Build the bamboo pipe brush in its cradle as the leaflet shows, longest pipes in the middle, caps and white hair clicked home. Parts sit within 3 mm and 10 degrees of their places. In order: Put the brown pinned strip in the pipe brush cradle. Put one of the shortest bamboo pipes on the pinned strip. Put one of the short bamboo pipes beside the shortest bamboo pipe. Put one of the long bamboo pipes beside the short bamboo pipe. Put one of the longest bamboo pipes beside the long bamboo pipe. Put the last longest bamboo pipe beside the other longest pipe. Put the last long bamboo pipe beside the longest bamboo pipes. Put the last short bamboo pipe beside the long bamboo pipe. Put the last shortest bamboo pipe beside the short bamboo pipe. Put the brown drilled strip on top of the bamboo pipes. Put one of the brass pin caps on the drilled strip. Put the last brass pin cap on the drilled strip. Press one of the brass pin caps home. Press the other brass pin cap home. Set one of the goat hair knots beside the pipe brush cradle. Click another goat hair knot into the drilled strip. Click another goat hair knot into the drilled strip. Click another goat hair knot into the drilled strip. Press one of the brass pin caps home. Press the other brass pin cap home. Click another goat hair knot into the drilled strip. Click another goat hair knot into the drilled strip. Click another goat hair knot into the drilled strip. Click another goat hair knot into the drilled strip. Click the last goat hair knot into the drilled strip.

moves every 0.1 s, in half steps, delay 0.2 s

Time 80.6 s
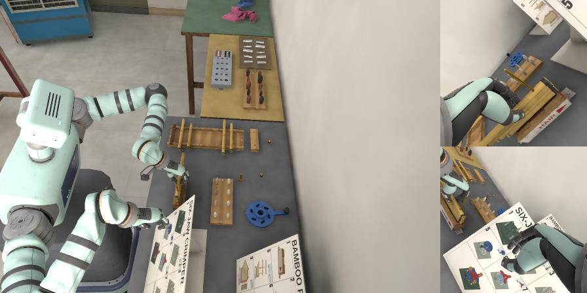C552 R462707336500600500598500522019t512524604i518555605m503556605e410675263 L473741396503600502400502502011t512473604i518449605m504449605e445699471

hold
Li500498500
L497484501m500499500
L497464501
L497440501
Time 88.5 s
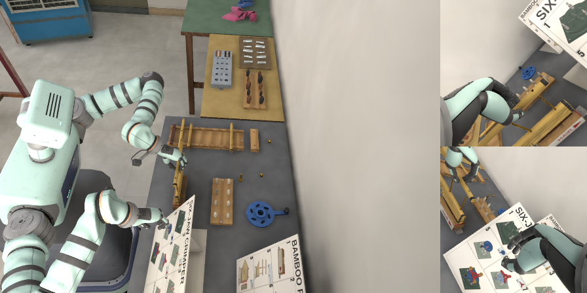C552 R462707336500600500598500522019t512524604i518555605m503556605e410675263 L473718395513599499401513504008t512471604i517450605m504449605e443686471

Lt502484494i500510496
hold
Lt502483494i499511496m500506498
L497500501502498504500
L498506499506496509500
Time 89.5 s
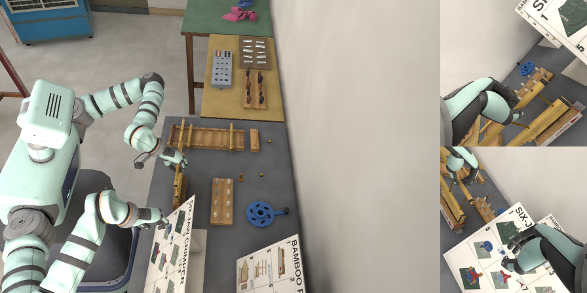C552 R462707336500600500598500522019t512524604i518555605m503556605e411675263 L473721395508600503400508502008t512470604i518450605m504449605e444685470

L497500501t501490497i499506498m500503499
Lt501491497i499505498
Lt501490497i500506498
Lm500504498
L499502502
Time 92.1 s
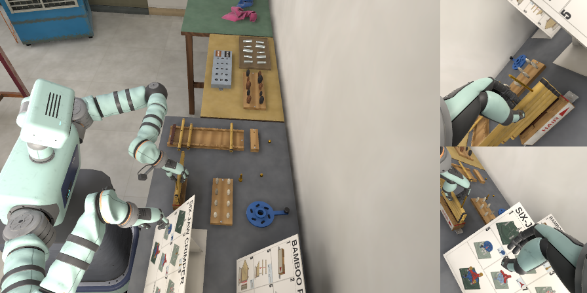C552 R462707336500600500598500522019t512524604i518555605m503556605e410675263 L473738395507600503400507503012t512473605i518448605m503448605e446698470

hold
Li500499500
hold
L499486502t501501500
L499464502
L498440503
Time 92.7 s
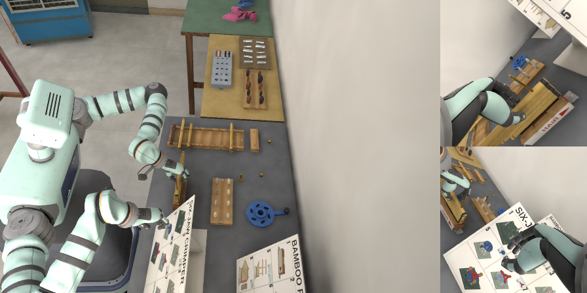C552 R462707336500600500598500522019t512524604i518555605m503556605e410675263 L473738395507600503400507503018t512476605i518445605m503445605e446698470

L498418503
L496416521
L493436554
L490462581e462500573
L490488597e454520582
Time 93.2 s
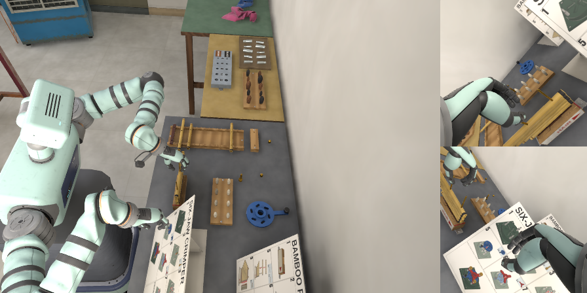C552 R462707336500600500598500522019t512524604i518555605m503556605e410675263 L473720399507600503400507503019t513477605i518445605m503445605e443686471

L491510600499498502500e446530589
L492524598
L490538593501500503500
L489550587
L491556584498500503500
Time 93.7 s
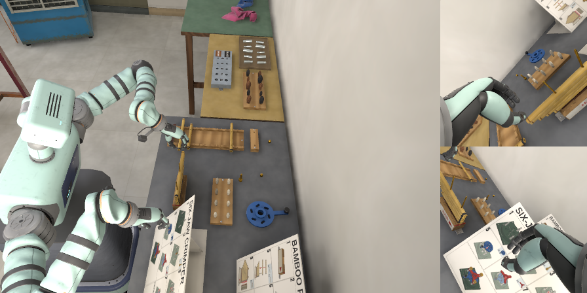C552 R462707337500600500598500522019t512524604i518555605m503556605e410675263 L471721424507600502400507502019t513477605i518445605m503445605e429690494

L492558582498500503500
L491558579
L491560579501500503500
L491558576498500503500
L491552572498500503500
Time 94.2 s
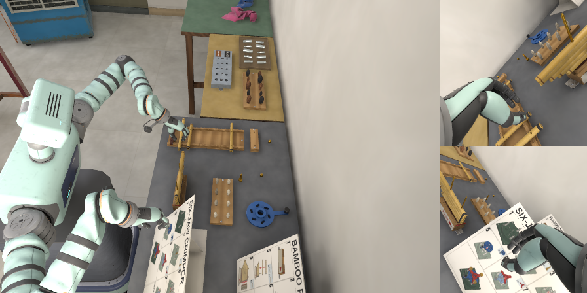C552 R462707337500600500598500522019t512524604i518555605m503556605e410675263 L469738447504600501400504503019t513477605i518445605m503445605e408697511

L493542561
L494530544
L496518526
L498506511500500500500
hold
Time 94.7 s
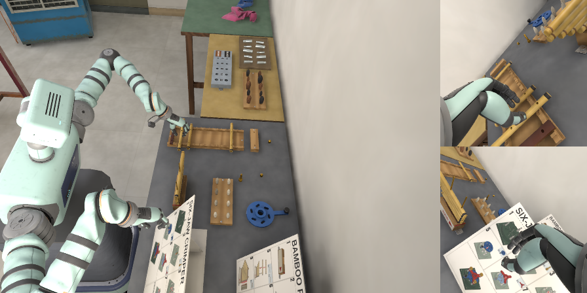C552 R462707337500600500598500522019t512524604i518555605m503556605e411675263 L468750463502600500400502503019t513477605i518445605m503445605e392693516

hold
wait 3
L499496497
hold
hold
hold
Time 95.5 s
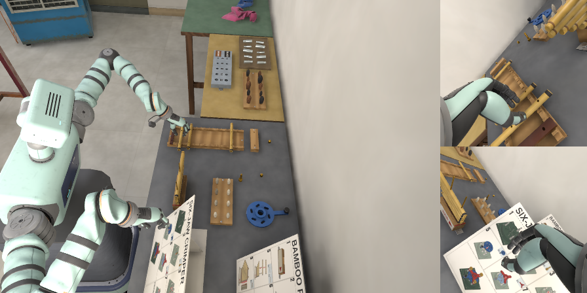C552 R462707337500600500598500522019t512524604i518555605m503556605e411675263 L468751464502600500400502503019t513477605i518445605m503445605e391693516

L496514502
L496532502
L496536502
L497530501
L497516501
L498502499500502500500
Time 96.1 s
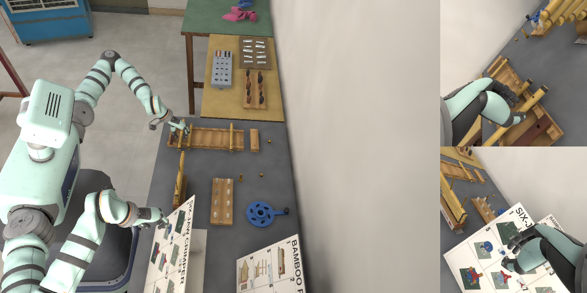C552 R462707337500600500598500522019t512524604i518555605m503556605e411675263 L468756464502600500400502503019t513477605i518445605m503445605e392696517

hold
L498496499500500500500
Lt500497500i500502500m500503500
L497498501t500495500i500504500m500505500
Lt500495500i500504500
Lt500496499m500501500
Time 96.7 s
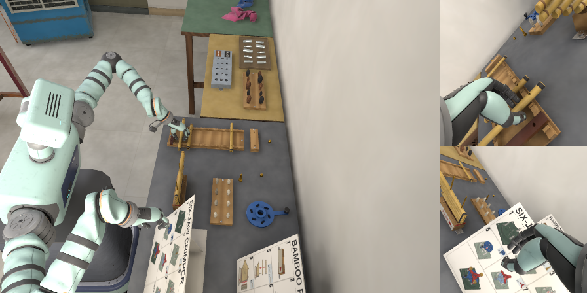C552 R462707337500600500598500522019t512524604i518555605m503556605e411675263 L468759464502600500400502504018t513476605i518445605m503446605e392697517

L498496499t501487495i499508497m500504498
Lt502479492i499513495m501507497
L498494499t502480492m501508497
L498476499t502480492i500514495m501508497
L498454496t502481492
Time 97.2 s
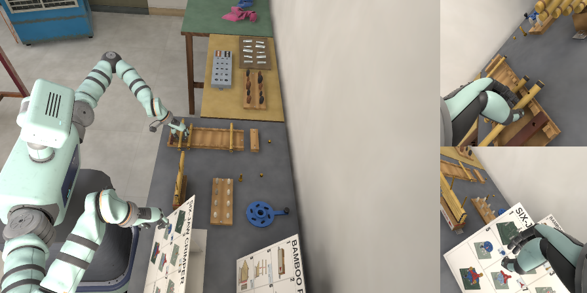C552 R462707337500600500598500522019t512524604i518555605m503556605e411675263 L468759464502600500400502504008t513470604i517450605m503449605e392697517

L499432483t501482493i499512495m500507497
L500420469t501484494i499510496m500506497
L503418453t501487496i499508497m500505498
L506420440t501489496i500507497m500504498
L505422435t501490497i499506498
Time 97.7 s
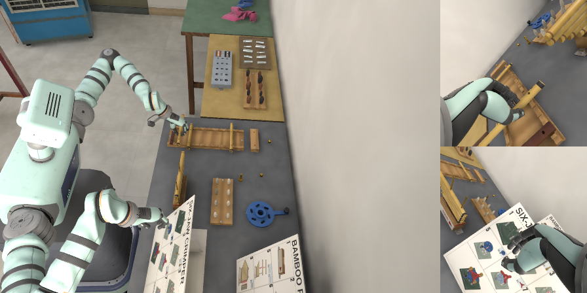C552 R462707337500600500598500522019t512524604i518555605m503556605e411675263 L468746461502600500400502504008t513470604i518450605m504450605e393692516

L504422437t501491497i499505498m500503498
L503424434
L503428429
L505442419t501489496i500507497m500504498
L506458410502500501500t501486495i500509497m500505498
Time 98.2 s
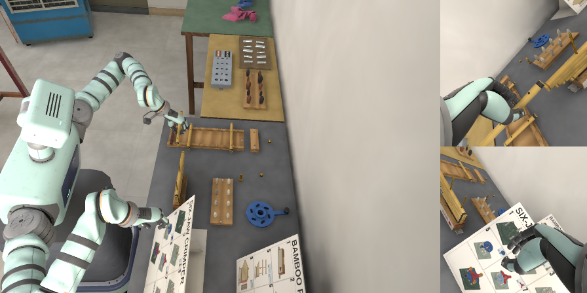C552 R462707337500600500598500522019t512524604i518555605m503556605e411675263 L469725444502600500400502504009t513471604i517450605m504450605e409693510

L506478405t501485494i500510496
L506492403t501483493i500511496m500506498
L506498403
L506498403m500507497
L505502407
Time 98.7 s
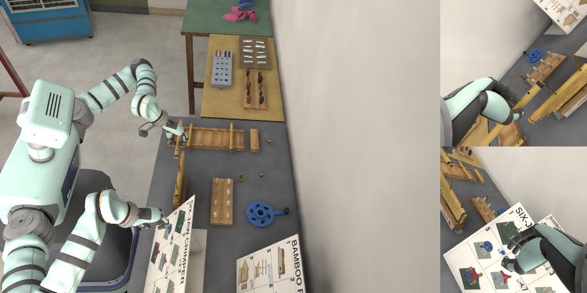C552 R462707336500600500598500522019t512524604i518555605m503556605e411675263 L471716419501600501400501503008t513470604i518450605m504449605e431687491

L503506418
L503510441t501485494e529512445
L501510463
L499506483
hold
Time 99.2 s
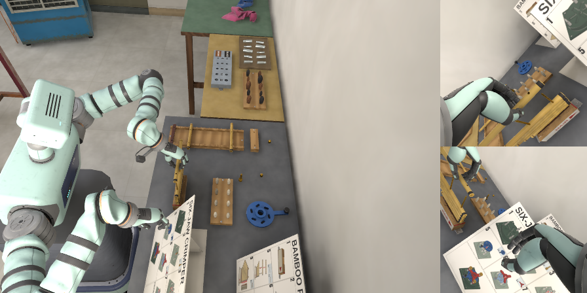C552 R462707336500600500598500522019t512524604i518555605m503556605e410675263 L473718396501600501400501503008t513470604i518450605m503450605e443684470

hold
L498496503498500499500
L497498501
L496502502501502498500
L495508504503502495500
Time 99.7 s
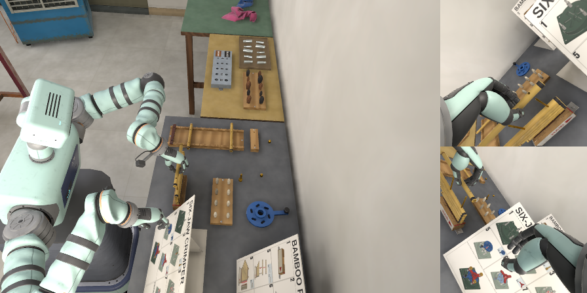C552 R462707336500600500598500522019t512524604i518555605m503556605e410675263 L473719393502600500400502504008t513470604i518450605m503450605e444685468

L496508502
L497506501
L497506501
L496506502
hold
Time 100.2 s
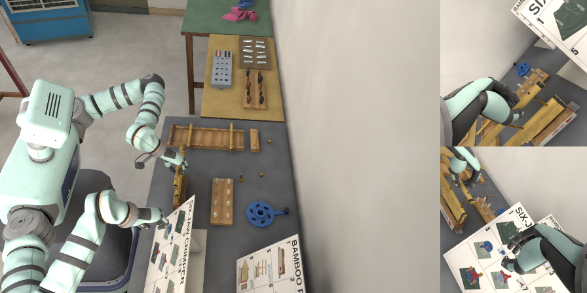C552 R462707336500600500598500522019t512524604i518555605m503556605e410675263 L473721393504600502400504504008t513470604i518450605m503450605e444686468

L499498502
hold
hold
hold
hold
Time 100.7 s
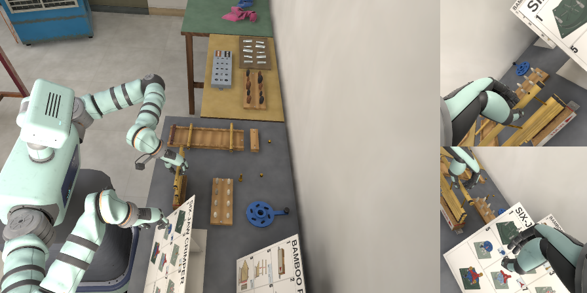C552 R462707336500600500598500522019t512524604i518555605m503556605e410675263 L473722393504600502400504504008t513470604i518450605m503450605e445687469

L496498502
L497498505
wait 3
L497508501502500501500
L497520498
L497534498
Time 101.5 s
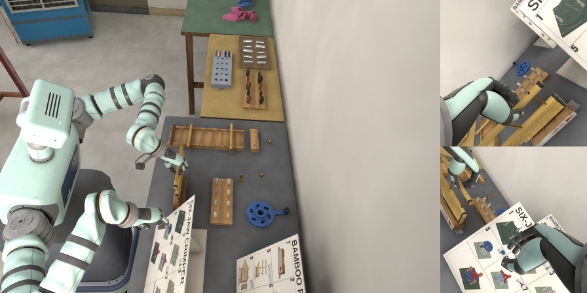C552 R462707336500600500598500522019t512524604i518555605m503556605e410675263 L473722394504600502400504504008t513470604i518450604m503450605e444687469

L497544501
L496542502
L496532502
L497516501t502485495i499510497m500506498
hold
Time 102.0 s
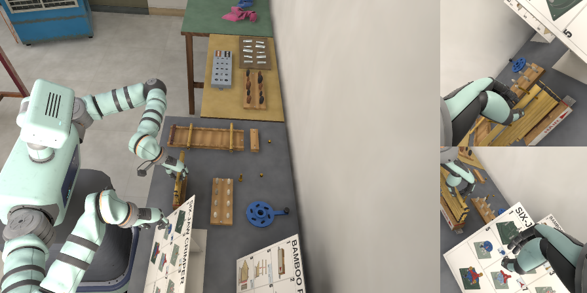C552 R462707336500600500598500522019t512524604i518555605m503556605e410675263 L473732394503600502400503504008t513471604i518450604m503450605e446693469

hold
Lt502486495i499509496
Lt501488496i499507497m501504498
Lt501490497i499506498m501503498
Lt501493498i500504499m500502499
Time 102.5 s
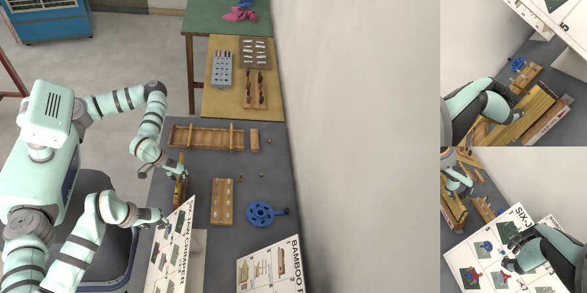C552 R462707336500600500598500522019t512524604i518555605m503556605e410675263 L473735393503600502400503504008t513471604i518450605m503450605e446694469

Lt500498500i500502500m500501500
Lt500501500i501500500m499500500
Lt500501500i500499500m500499500
Lt500501500i500498500m500498500
Lt500502500i500497500m500497500
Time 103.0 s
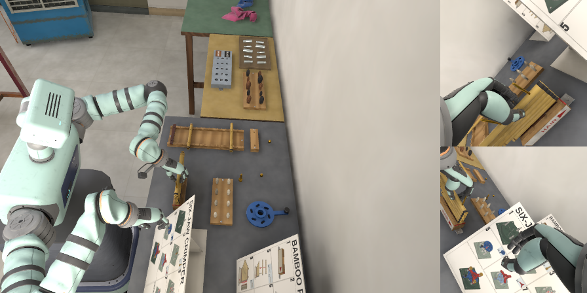C552 R462707336500600500598500522019t512524604i518555605m503556605e410675263 L473735393503600502400503504010t513472605i518450605m503449605e446694469

Lt500503500m500497500
hold
Li500499500m500498500
Li500499500
L499494502t500501500
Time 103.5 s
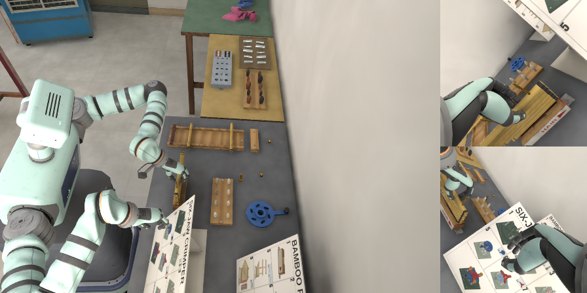C552 R462707336500600500598500522019t512524604i518555605m503556605e410675263 L473735393503600502400503504017t513476605i518446605m503446605e446694469

L499474502i499499500e500496500
L498452503
L502428508
L510416518
L528438543
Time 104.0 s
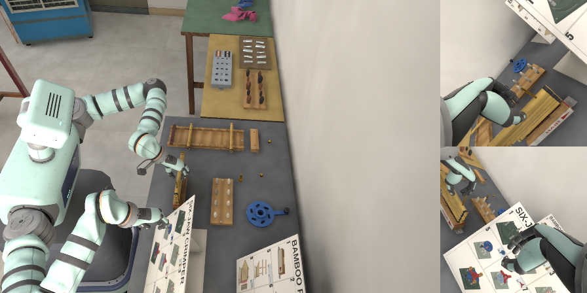C552 R462707336500600500598500522019t512524604i518555605m503556605e410675263 L473730394503600502400503504019t513477605i518445605m503445605e445692469

L546470570
L557494584e480542556
L560508586
L558520582
L555530578500498500500
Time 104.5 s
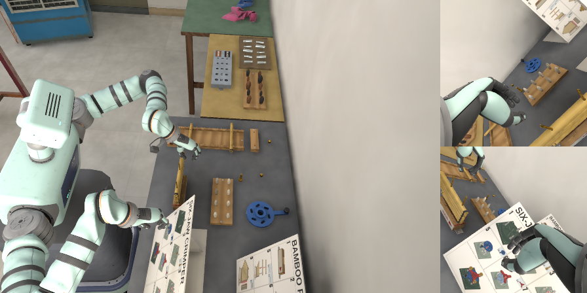C552 R462707336500600500598500522019t512524604i518555605m503556605e410675263 L485718409503600502400503505019t513477605i517445605m503445605e440690479

L553538575
L553544575500498500500
L553546575
L554546573500500500500
L552546572500500500500
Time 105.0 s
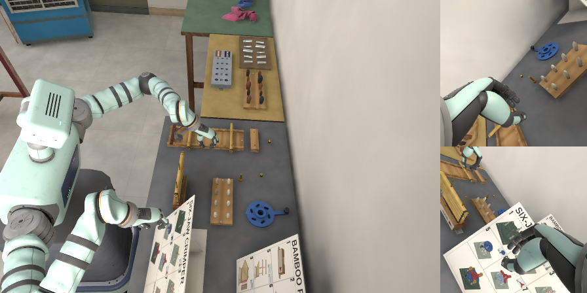C552 R462707336500600500598500522019t512524604i518555605m503556605e410675263 L499727428502600502400502504019t513477605i517445605m503445605e435701489

L552546572498498499500
L552546572498498499500
L552546569
L549542565500500500500
L545538560
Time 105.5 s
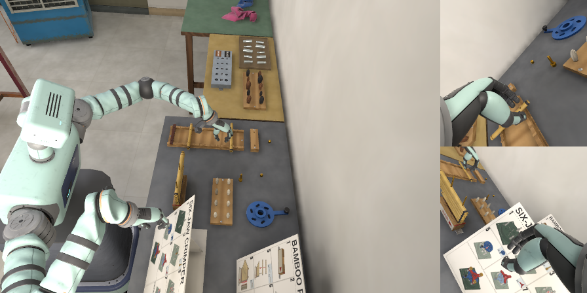C552 R462707337500600500598500522019t512524604i518555605m503556605e410675263 L516742451500600501400500503019t513477605i517445605m503445605e432710493

L535530547498498499500
L522518530
L509506512
hold
L498496499
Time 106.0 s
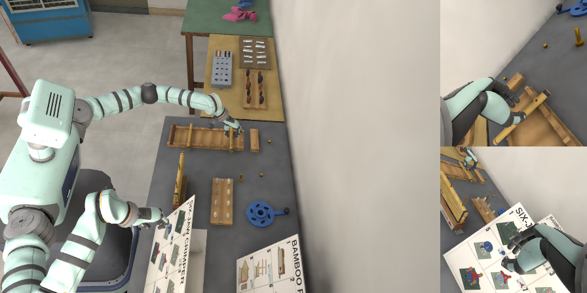C552 R462707337500600500598500522019t512524604i518555605m503556605e410675263 L526750463500600500400500502019t513477605i517445605m503445605e433715490

hold
L498500499
L499514495500502500500
L500530493
L499534495
L498528496
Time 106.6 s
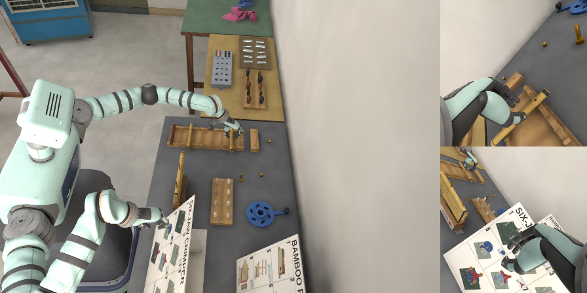C552 R462707337500600500598500522019t512524604i518555605m503556605e410675263 L527752463500600500400500503019t513477605i517445605m503445605e434716489

L498514499
L497502501
hold
hold
hold
hold
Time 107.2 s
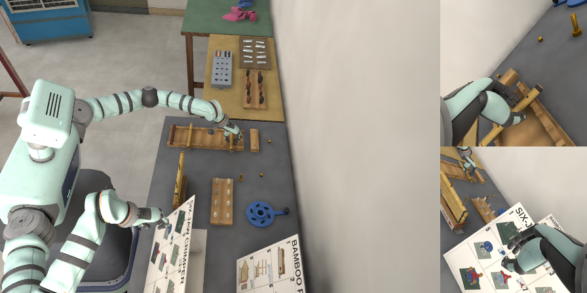C552 R462707337500600500598500522019t512524604i518555605m503556605e410675263 L527759463500600500400500503019t513477605i517445605m503445605e433719489

hold
L497496498
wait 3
L497496501500502500500t500495500i500505500m501505500
L496496502
Lt500497500i500503500m500503500
Lt500491498i500505499m500502499
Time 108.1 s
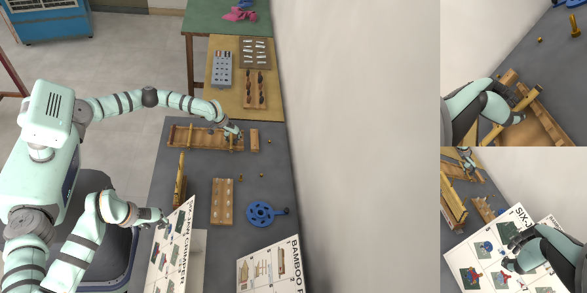C552 R462707337500600500598500522019t512524604i518555605m503556605e410675263 L527759463500600500400500504015t513475605i517447605m503447605e433719489

Lt501483494i500510496m500505498
Lt502479491i500513494m500507497
Lt502483493i499512495
L497492501t502484494
L497474501i499512496
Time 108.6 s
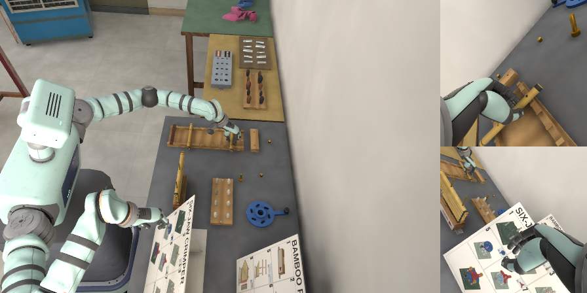C552 R462707337500600500598500522019t512524604i518555605m503556605e410675263 L527759463500600500400500504008t513470604i518450605m503449605e433719489

L496454495
L484436481t501485494i500511496
L471424463t501486495i500510496m501505498
L460428450t501488496i500509497m501504498
L453434439i500508497
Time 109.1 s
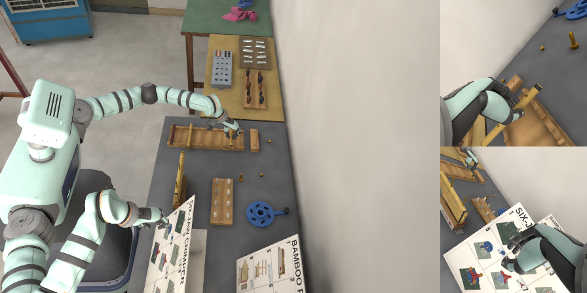C552 R462707337500600500598500522019t512524604i518555605m503556605e410675263 L525748460500600500400500504008t513470604i517450605m503450605e433716490

L449436434t501489496
L447436433m500504499
L449438434501500503500t501489497i499507498
L449438434
L447440433t501487496i499508497
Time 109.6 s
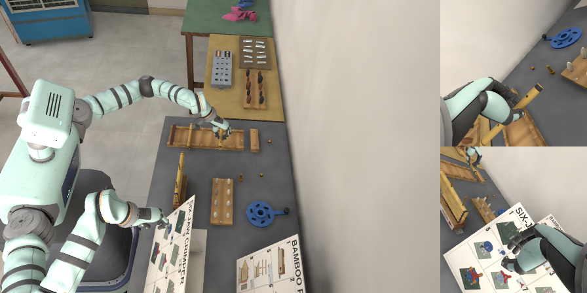C552 R462707336500600500598500522019t512524604i518555605m503556605e410675263 L513732445501600500400501504008t513471604i518450605m504449605e433707492

L447442430t501489496m500504498
L443452425t501491497i500506498m500503498
L439466423t501493498i500505499
L439480420m500502499
L437490419t501492497i500506498m500503499
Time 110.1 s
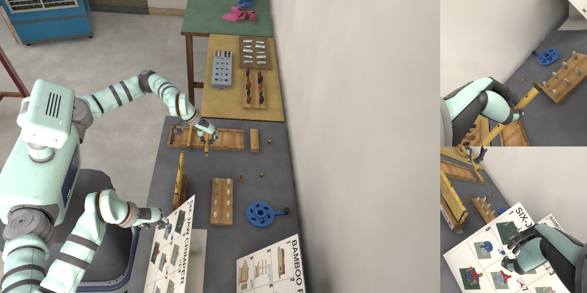C552 R462707336500600500598500522019t512524604i518555605m503556605e410675263 L499718426500600501400500504009t513471604i517450605m504450605e436697487

L437496419
L439500420t501493498i500505498
L441502424t501491498
L446504432t501488496i499508497m500504498
L460508450t501487496
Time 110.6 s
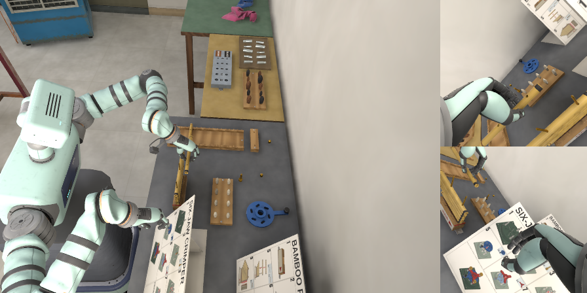C552 R462707336500600500598500522019t512524604i518555605m503556605e410675263 L481716402500600501400500504009t513472604i518450605m504450605e441688476

L472510469t501488496
L485504486t501489497i500507498m500503499
L495500497t501490497
hold
Lt500491497i500506498
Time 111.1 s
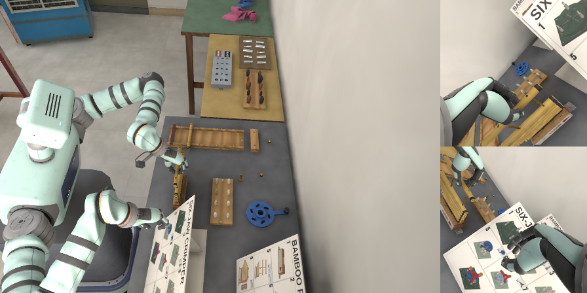C552 R462707336500600500598500522019t512524604i518555605m503556605e410675263 L473719392499600501400499504009t513471604i517450605m504450605e444683467

Lt500493498i500505498m500502499
Lt500494498i500504498
hold
L498498503
Lt501491497i499506498m500503499
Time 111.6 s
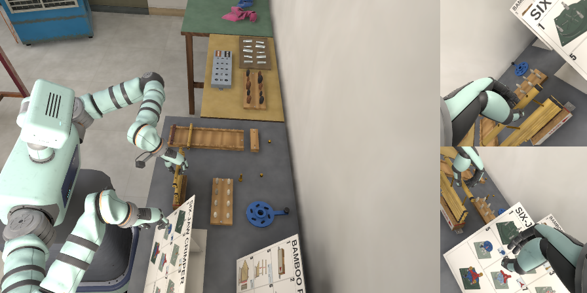C552 R462707336500600500598500522019t512524604i518555605m503556605e410675263 L473719392499600501400499504009t513471604i518450605m504449605e444683467

L496496502t501487496i499508498m500504499
Lt501486495i499509497m500505498
hold
L497500501501502498500t501488496
L498504499504502498500t501489496i500508497m500504498
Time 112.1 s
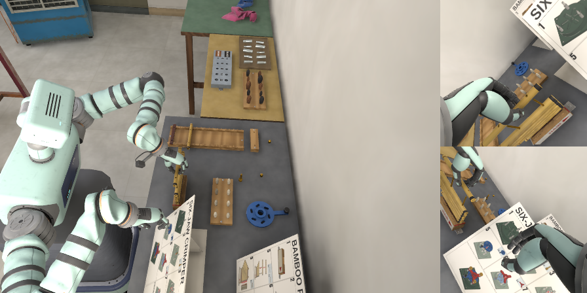C552 R462707336500600500598500522019t512524604i518555605m503556605e410675263 L473719392499600501400499504008t513471604i517450605m503450605e444683467

L498508499505502499500t501490497m500504499
L498508499i500507498
L497506501
L496506502m501503499
L498504503t501491497i499506498
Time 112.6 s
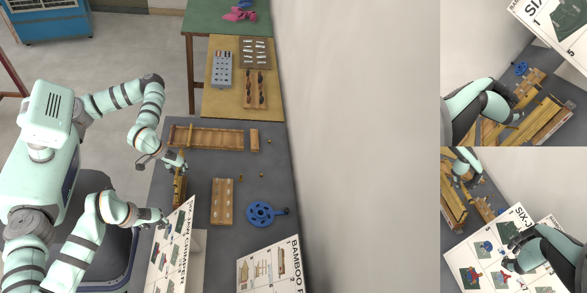C552 R462707336500600500598500522019t512524604i518555605m503556605e410675263 L473721392500600503400500505009t513471604i518450605m503450605e445684466

Lt501493498i499505499m500502499
Li500504499
Lt500494499
Lt500495499i500504499m500502499
Lt500496499i500503499m500501499
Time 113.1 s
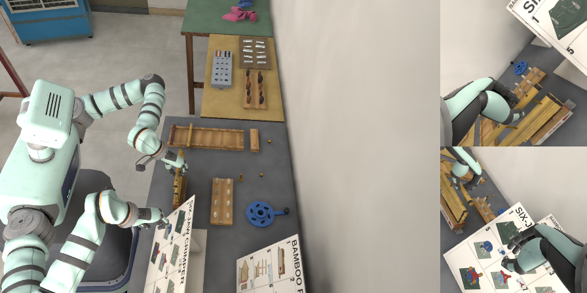C552 R462707336500600500598500522019t512524604i518555605m503556605e410675263 L473722392500600503400500505009t514471604i518450606m503450605e445685467

L497502501499500497500t500497499i500502499
L497510501498500496500t500498499i500501499
L497520501m500501500e505530503
L496530502t500495499i499503499
L496530502t501491497i499506498m501503499
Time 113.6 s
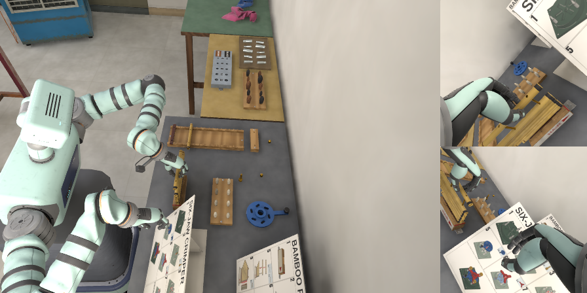C552 R462707336500600500598500522019t512524604i518555605m503556605e410675263 L473724392502600502400502505010t513472605i518450605m503449605e445686467

L497526501t501486496i499509497m501504498
L497516501t501487496
L497504501t501488496
Lt501489497i500508498
Lt500490497i500507498
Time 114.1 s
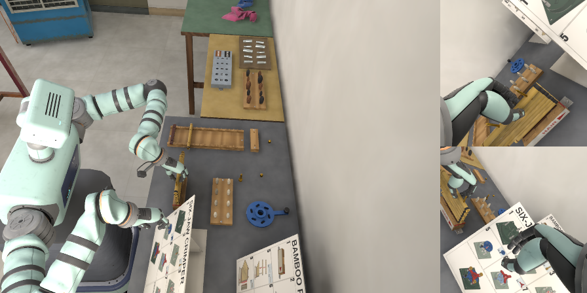C552 R462707336500600500598500522019t512524604i518555605m503556605e410675263 L473731392502600502400502505008t513471604i517450605m504450605e446692467

Lt500491497
Lt500495499i500503499m500502500
Lt500499500i499500500m500500501
Lt500501500i500499500m500499500
Lt500501500i500498500m500498500
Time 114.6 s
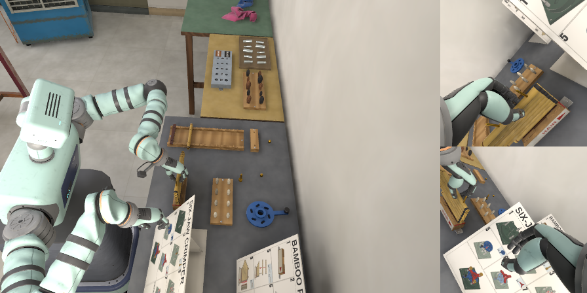C552 R462707336500600500598500522019t512524604i518555605m503556605e410675263 L473731392502600502400502505009t513471605i517450605m504450605e446692467

Lt500502499i500498499m500497499
Lt500502500i500497500
Lt500503500i500497500
Lm500499500
L499486502t500502500m500499500
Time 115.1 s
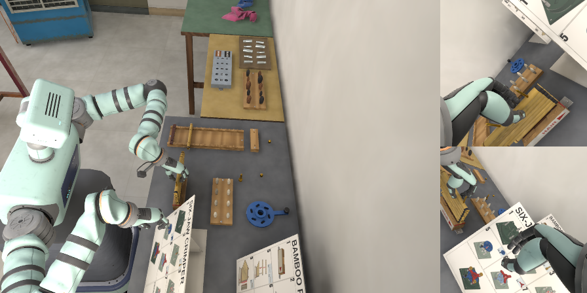C552 R462707336500600500598500522019t512524604i518555605m503556605e410675263 L473731392502600502400502505015t513474604i517447605m504446605e446692467

L499466502
L498446511i501500500
L498432527
L499440551
L501466578e470506568
